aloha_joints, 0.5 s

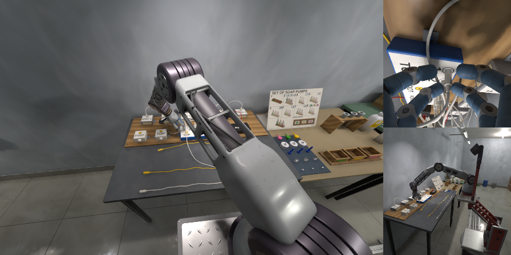R joints -26 66 68 -34 57 33, 879 192 76, 12 -47 -87, 97 26 -1, 22, tips 18 -19 131, 18 19 130, -18 13 146, -18 -13 146. Torso joints 517. Base. Head -6 45. Camera 231 182 692, 71 -7 -70, -10 -100 0
[-0.458, 1.158, 1.190, -0.601, 0.999, 0.581, 0.18, 0.018, -0.019, 0.131, 0.018, 0.019, 0.130, -0.018, 0.013, 0.146, -0.018, -0.013, 0.146, 0.517, 0.000, 0.000, 0.000, -0.100, 0.780]

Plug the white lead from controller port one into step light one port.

[-0.494, 1.077, 1.187, -0.566, 1.087, 0.554, 0.18, 0.018, -0.019, 0.131, 0.018, 0.020, 0.131, -0.018, 0.013, 0.146, -0.018, -0.013, 0.146, 0.517, 0.000, 0.000, 0.000, -0.101, 0.780]
